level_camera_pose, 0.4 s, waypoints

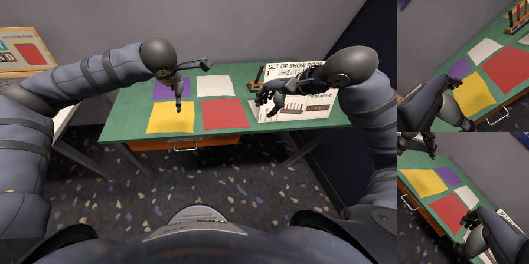R 232 327 341, 0 100 1, -35 -1 94, 42, tips 15 18 124, 21 75 126, 4 75 125, -13 76 122, -27 78 110. L -72 324 394, 0 100 1, 5 1 -100, 96, tips 15 12 123, 21 -106 124, 4 -106 125, -13 -107 122, -28 -104 102. Base. Head -3 54. Camera 1382, 0 81 59, 100 0 0
R558582335500600501465499594042t500500500i500500500m500500500r500500500l500500500 L482581348500600501505501400096t500500500i500500500m500500500r500500500l500500500 B500500500 E500500

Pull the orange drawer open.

R557582337500600500465500594043t500499500i500501500r500501500 L481582350500600500505500400096 B497500499
